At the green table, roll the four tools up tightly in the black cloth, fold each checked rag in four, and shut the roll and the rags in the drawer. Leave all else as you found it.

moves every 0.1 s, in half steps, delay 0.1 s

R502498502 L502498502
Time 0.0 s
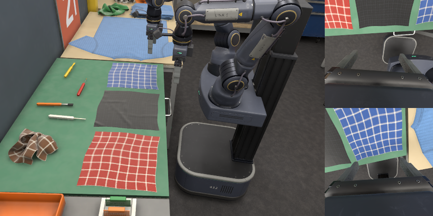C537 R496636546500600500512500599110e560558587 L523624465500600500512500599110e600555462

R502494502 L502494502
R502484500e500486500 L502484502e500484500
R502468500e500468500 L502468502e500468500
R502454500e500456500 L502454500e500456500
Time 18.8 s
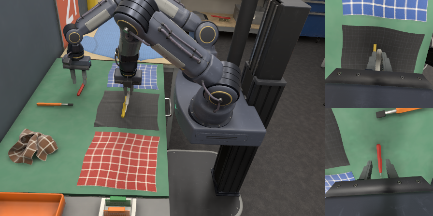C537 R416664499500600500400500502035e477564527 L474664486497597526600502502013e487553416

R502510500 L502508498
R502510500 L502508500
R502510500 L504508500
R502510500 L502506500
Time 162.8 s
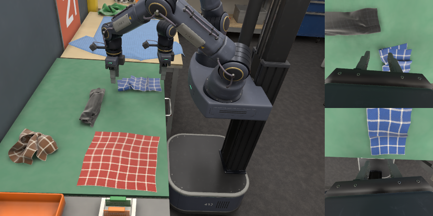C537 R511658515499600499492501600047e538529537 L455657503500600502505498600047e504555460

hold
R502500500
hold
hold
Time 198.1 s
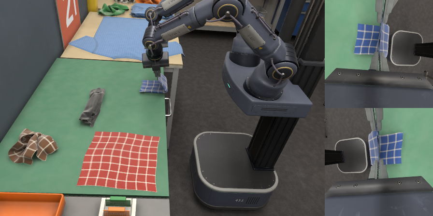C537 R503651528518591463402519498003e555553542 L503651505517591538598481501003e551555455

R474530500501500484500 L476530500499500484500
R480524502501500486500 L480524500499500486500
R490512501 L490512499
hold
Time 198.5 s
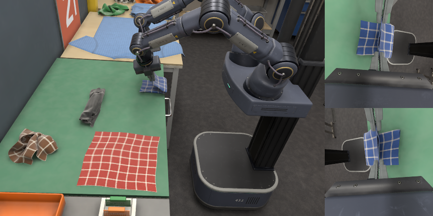C537 R498657528529589464405530498003e548563542 L498657505527589538596470501003e545564458

hold
hold
hold
hold
hold
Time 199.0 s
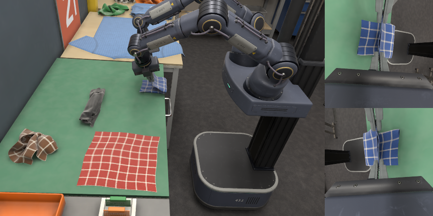C537 R498657528528589464405530498003e548562542 L498657505527589538596471501003e545564458

R518486502499502512500 L518486500499498510500
R536472503498502522500 L536474501500498522500
R548462502499500530500 L550464500500500528500
R546468502500500528500 L550468500498500528500
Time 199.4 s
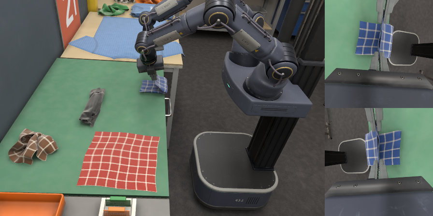C537 R504653528516591462401517498003e556551542 L504653505516591538598482502003e552554455

R548476502500500526500 L550474500498500528500
R550480504500500524500 L552480502498500526500
R554486503500500524500 L554484501500500524500
R554488503500500524500 L556488501500500522500
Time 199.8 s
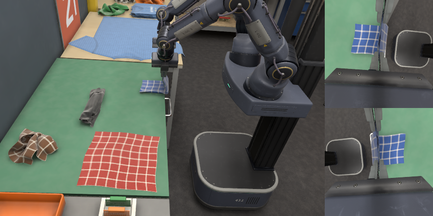C537 R514649528500592462400499499003e569538544 L514649506498593538600501502003e564542451

R554492501500500524500 L556492501500500522500
R554496501500500522500 L554496501498500522500
R556502501500500520500 L554500499498500522500
R554506503500500518500 L554506501500500520500
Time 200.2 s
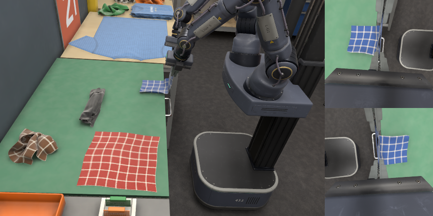C537 R525648528485591462401483499003e579530551 L525648506484591537599517502003e573535451

R554510501500500518500 L556512501500500518500
R552514502499500516500e502488574 L554514501499500516500
R546514502501500514500e490496577 L548514502499500512500
R538510503501500508500e489500555 L536512501499500508500
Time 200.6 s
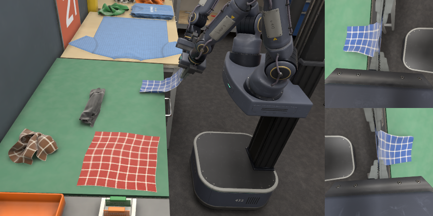C537 R535651529474589462404472499003e580528565 L536651506473589537596528503003e577531454

R536510501501498506500e494502523 L532512501499500506500
R526510502e498502502 L526508500
R512504501500500504500e500502496 L514502499500500502500
Re498500498
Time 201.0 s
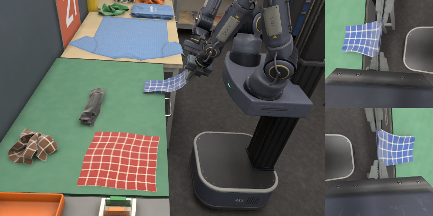C537 R540653529472588461405469498003e579528567 L541653506471588537595531502003e578530457

hold
hold
R502498502500500498500
R500496500499498494500e496502520 L494496501
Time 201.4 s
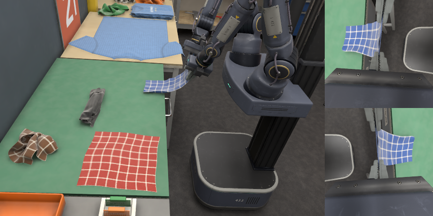C537 R540653529472588462405469499003e579528568 L541653506471588537595531502003e578530457

R490492501e495504533 L488490501500500496500
R480488500500500498500e501500514 L484488499499502494500
R480486500500502498500e510494479 L484488499499502494500
R480486500501500494500e518490446 L482486500499500494500
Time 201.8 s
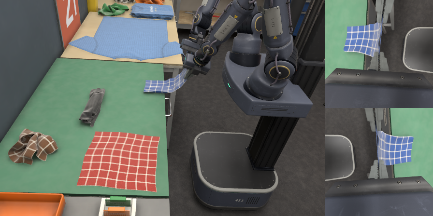C537 R537651529475589461404472498003e579528570 L537651506474589537596527501003e578531454

R472480500503500490500 L472480500499500492500
R464478503503500488500 L464478501499500490500
R460480501501500486500 L458478500501500488500
R458484502501500486500 L456482500501500488500
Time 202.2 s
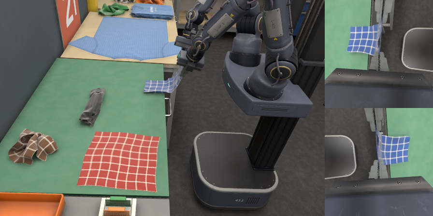C537 R530647529482591462402480498003e582527557 L530647506480591537598520502003e577532451

R456486500501500488500 L456486498501500486500
R456488500501500486500 L456490500499500486500
R456494500501500486500 L456494500499500486500
R456498502501500484500 L456498500501500484500
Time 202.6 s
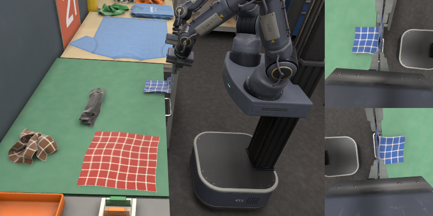C537 R520645529492592463401490498003e577531550 L521645506490592537599510501003e571536450

R456502500499500484500 L456502498501500484500e461528509
R456504500498502482500 L458504500500500482500
R456510502500500480500 L458510500500500480500
R460514501500500480500 L460514499500500480500
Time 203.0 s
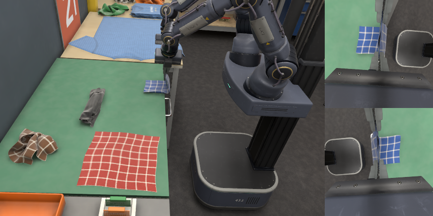C537 R511646529504593463400503498003e567539546 L512646506502593538600497501003e563542452

R460518499500500480500 L460518497500500480500
R462520499500500480500 L462520499500500480500
R466526501500500480500 L466526499500500480500
R470530501500500480500 L470530499498500480500
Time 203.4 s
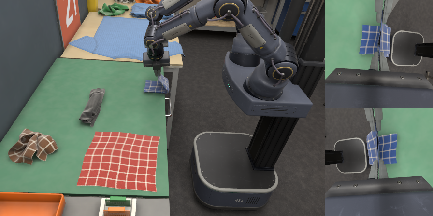C537 R503650529517591463402518498003e556550544 L503650506516591538598483501003e553553455

R472534500500500482500 L472534498498500482500
R472536500500500482500 L474536498500500482500
R476538500500500482500 L476538500500500482500
R478542500500500482500 L478542500500500482500
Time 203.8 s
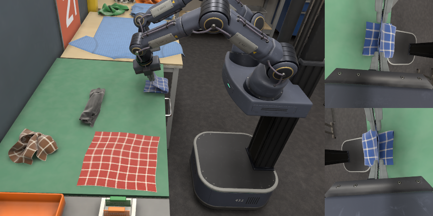C537 R497658528530588464405531498003e546564544 L497658506528588538595470501003e544566458

R482542502499500484500 L482542500499500484500
R486542501499502486500 L486542499499500486500
R488544501501502486500 L488544499499500486500
R492540501501500490500 L492540499501500488500
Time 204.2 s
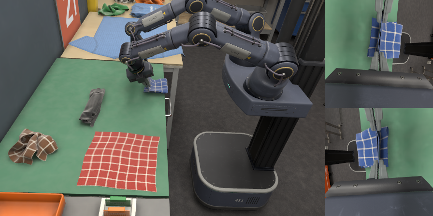C537 R493667528539584463409542499003e539579547 L494667506538585538591459501003e538580462

R498522500499500494500 L498522500
hold
hold
hold
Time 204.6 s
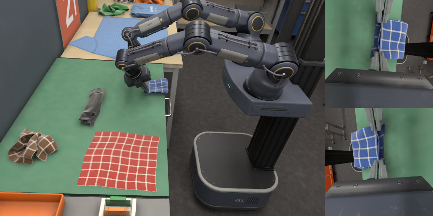C537 R493670528541583463410544499003e538583547 L493670506540583538590457501003e537584463

R502498502500498500515 L502500500500500500514
R502498502500498500513
hold
hold
hold
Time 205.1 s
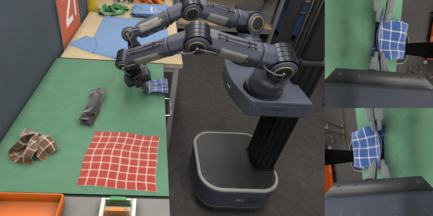C537 R493670529542583463410544498018e537583547 L493670506540583538590457501017e537584463

hold
hold
hold
R496494500500500502500 L496492498498500502500
R482480505501500508500 L483478493499498506500
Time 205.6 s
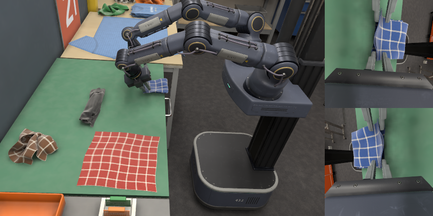C537 R493670529542583463410544498016e537583547 L493670505540584538590457501017e537584463

R473466510501500514500 L473466488497498512500
R473458514504500522500 L475460484496500518500
R479456516506498526500 L481456484494502525500
R487452515506500526500 L489452483492502527500
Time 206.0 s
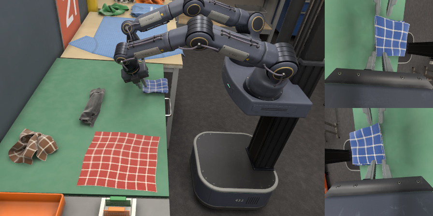C537 R487662531530589466405532498016e540575547 L488663503529589536595468502017e539577462

R495452516508502523500 L495450484490498525500
R502452518510504521500e535434491 L501450484490496521500
R503450518512504521500 L504450482488496519500
R505450518512504519500 L507450483488496519500
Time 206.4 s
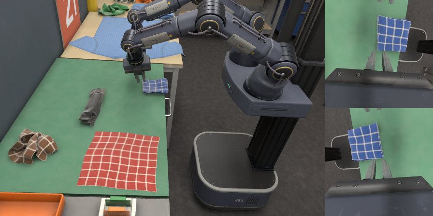C537 R486653534515595471401516502016e548561545 L487653499514595529599484506017e546562460

R505450518512504519500 L507450483488494519500
R505450518512506519500 L507450483488494519500
R505456516511504517500 L507456485489496515500
R505474510507502509500 L505474492
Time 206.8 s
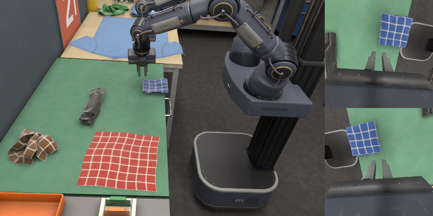C537 R487643538501598478400503506016e556551542 L488643496501598522599497510017e554550460

hold
L500500500500500500500
L502498502
hold
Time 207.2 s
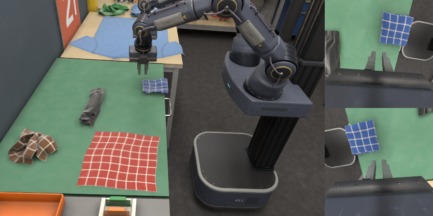C537 R487642538500598479400502506016e557550541 L488642495500598521599498510017e554549460

hold
hold
B502503500
B505510500
B508519500
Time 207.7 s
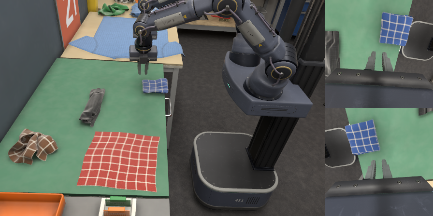C537 R487642538500598479400502506016e556550540 L488642495500598521599498510017e554549458

B512529500
B516537500
B519544500
B522551500
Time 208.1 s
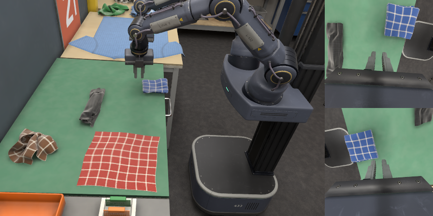C537 R482642525500598479400502506016e551550525 L483642482500598521599498510017e548549444

B524557500
B526561500
B528565500
B529567500
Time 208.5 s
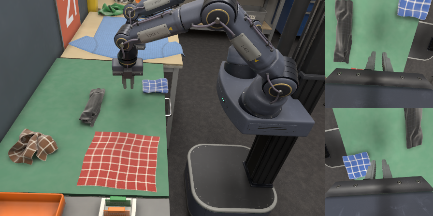C537 R472642501500598479400502506016e541550501 L473642458500598521599498510017e538549419

B530568500
B529567500
B528564501
B527562500
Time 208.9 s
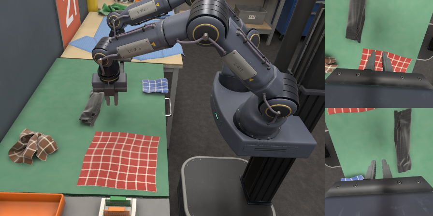C537 R461642473501598480400502506016e529550473 L461642430500598521599498510017e527549391

B525558500
B522552500
B519546501
B517540500
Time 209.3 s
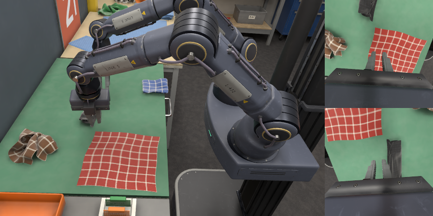C537 R451642450500598479400502506016e520550451 L452642407500598521599498510017e518549369

B513530500
B510522500
B506513500
hold
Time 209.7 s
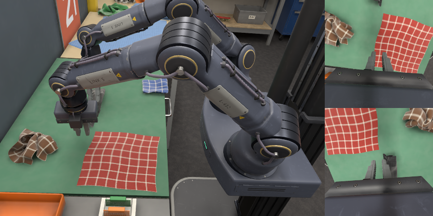C537 R447642438501598480400502506016e516550441 L447642395500598521599498510017e514549359

hold
hold
hold
hold
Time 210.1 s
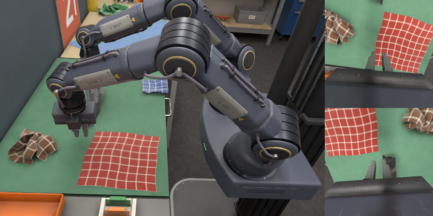C537 R446642438500598479400502506016e516550441 L447642395500598521599498510017e514549359

hold
R499498494498502502500
R493498483493502507500
R487498465485506511500
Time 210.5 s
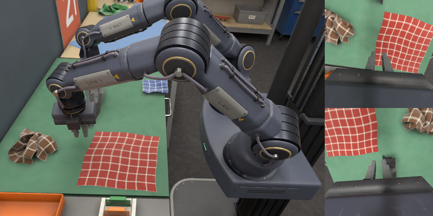C537 R446642437499598479400501507016e516550441 L447642395500598521599498510017e514549359

R478496452479510516500
R473494436476514520500
R466488429472518524500e506494499
R461480423466524527500e508492499
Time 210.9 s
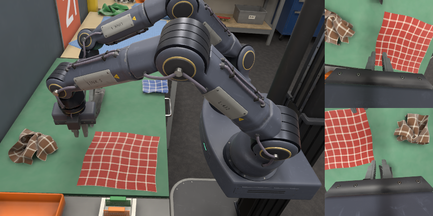C537 R441642426486593465402491515016e518548441 L447642395500598521599498510017e514549359

R458474427464532527500
R458470433464540525500
R462470449468546521500
R469474464471552516500
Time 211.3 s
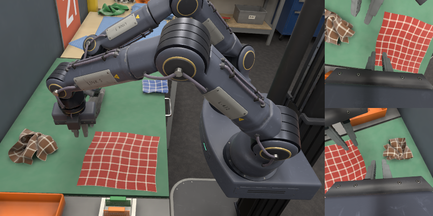C537 R432637411460577451411481541016e520545443 L447642395500598521599498510017e514549359

R481484484475558510500
R496496500478564504500
R511508515484568495500e514486503
R534524523489566485500e514488501
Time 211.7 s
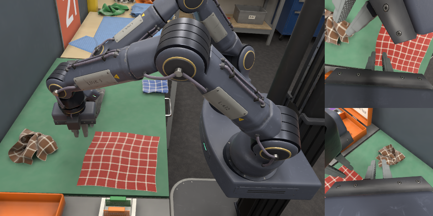C537 R429635409437567461437486577016e523542444 L447642395500598521599498510017e514549359

R558536521492564475500
R585546511493556466500e509490507
R610550495495550460500e507490509
R633550481498540454500e507490509
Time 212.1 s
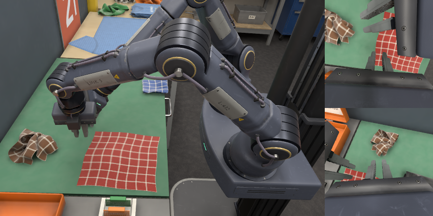C537 R441643412439578484474499597016e526539444 L447642395500598521599498510017e514549359

R652546469502530450500e507492509
R662536464502520448500e507492509
R660524465504514451500
R652514469504508453500
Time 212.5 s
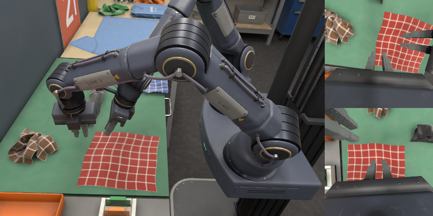C537 R472651406467594495495504600016e529537445 L447642395500598521599498510017e514549359

R638508474504504457500
R615500482505502463500
R587496489504502474500 L502498502
R560496493502500482500
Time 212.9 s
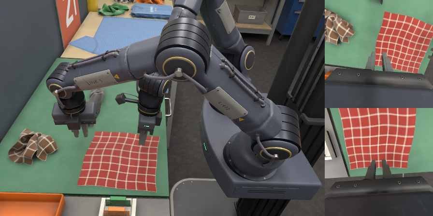C537 R498653401493600500498500600016e530536447 L447642395500598521599498510017e514549359

R532496495501500490500
R512498499
hold
hold
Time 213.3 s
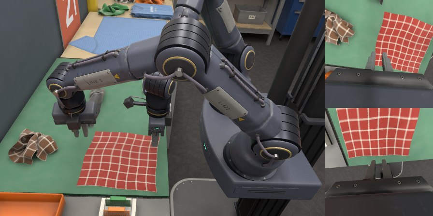C537 R504652400500600501499499600016e529536447 L447642395500598521599498510017e514549359

R500506500498500500529 L502506504498486498528
R502512500 L502512506496470496500
R502516502 L503516508496462496500
R502516500 L501516506496462496500
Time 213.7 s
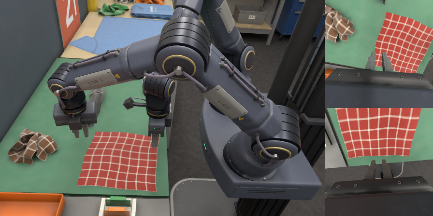C537 R504654400500600500499500600030e528537446 L447644395499598519597497524029e513549362

R502516500 L502516506496462496500
R500516500 L503516508496464496500
R500516502 L503516508496462494500
R500516502 L501516508496464494500
